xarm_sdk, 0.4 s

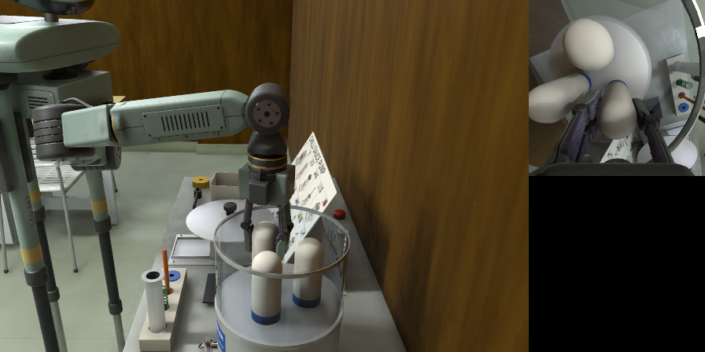R 742 -246 243, 0 0 -100, -100 4 0, 47. Base. Camera 930 -914 670, -25 88 -39, 96 28 2
arm.set_servo_cartesian([741.8, -245.9, 242.7, 180.0, -0.1, -92.1])
arm.set_gripper_position(334)
base.move(0.0, 0.0, 0.0)

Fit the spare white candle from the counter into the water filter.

arm.set_servo_cartesian([741.9, -245.8, 241.5, 180.0, -0.1, -142.3])
arm.set_gripper_position(266)
base.move(-0.1, -0.1, 0.0)
